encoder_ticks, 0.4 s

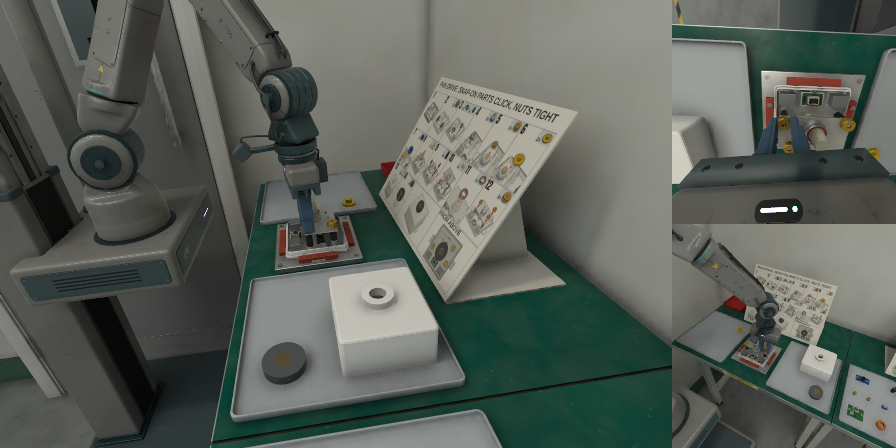R joints -10 23 -39 123 22 41 -52, 432 -160 74, 0 0 -100, -13 99 0, 17. Torso joints 448. Base. Camera 447 -750 376, 6 88 -47, 99 -11 -9
1931,2309,1600,3445,2300,2517,1461,17,448,0,0,2048

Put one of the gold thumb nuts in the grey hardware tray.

2049,2276,1744,3448,2205,2495,980,0,448,0,0,2048
